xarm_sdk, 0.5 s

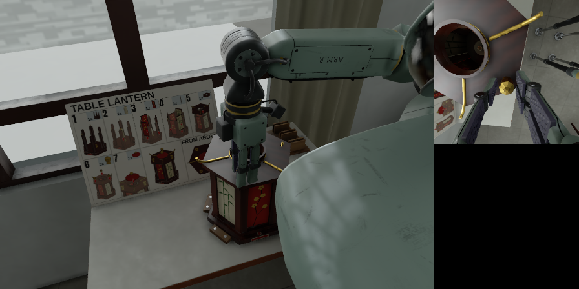R 476 109 237, 0 0 -100, -99 -13 0, 32. Base. Camera 62 263 653, 76 -19 -62, -28 -96 -4
arm.set_servo_cartesian([476.3, 108.9, 236.5, -179.9, 0.2, -82.5])
arm.set_gripper_position(226)
base.move(0.0, 0.0, 0.0)

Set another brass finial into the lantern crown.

arm.set_servo_cartesian([482.7, 84.3, 294.8, -179.9, -2.3, -67.2])
arm.set_gripper_position(248)
